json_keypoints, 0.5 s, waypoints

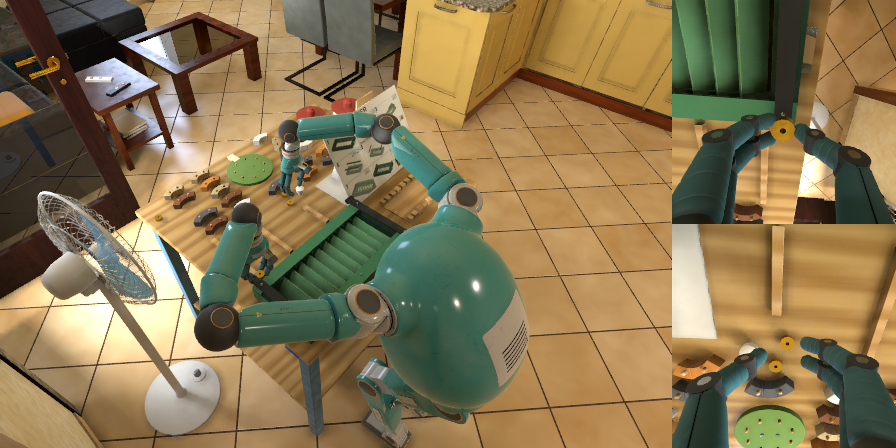R 634 -79 95, 0 2 -100, -10 100 2, 36, tips 0 -27 145, 12 26 146, -12 26 146. L 432 264 123, -1 1 -100, -3 100 1, 18, tips 0 19 145, 12 -16 147, -12 -16 146. Base. Camera -205 659 1122, 44 -51 -74, -76 -66 0
{"right": {"points": [634.2, -81.2, 214.8, 636.8, -107.2, 94.4, 631.4, -51.3, 95.3], "thumb": [0.0, -27.3, 145.0], "index": [11.5, 25.7, 146.1], "middle": [-11.5, 26.2, 146.3]}, "left": {"points": [433.3, 263.5, 242.6, 431.9, 283.0, 122.7, 432.9, 245.3, 122.5], "thumb": [0.0, 18.9, 145.2], "index": [11.5, -16.2, 146.5], "middle": [-11.5, -15.8, 146.2]}, "base": [0.0, 0.0, 0.000]}

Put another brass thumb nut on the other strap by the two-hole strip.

{"right": {"points": [654.2, -73.4, 169.9, 655.4, -100.6, 49.7, 654.4, -43.9, 50.2], "thumb": [0.0, -27.6, 145.1], "index": [11.5, 26.0, 146.2], "middle": [-11.5, 26.5, 146.3]}, "left": {"points": [433.7, 263.2, 242.8, 432.2, 275.1, 122.8, 432.8, 252.5, 122.7], "thumb": [0.0, 10.9, 142.2], "index": [11.5, -10.2, 144.6], "middle": [-11.5, -9.8, 144.2]}, "base": [-0.1, -0.1, 0.000]}
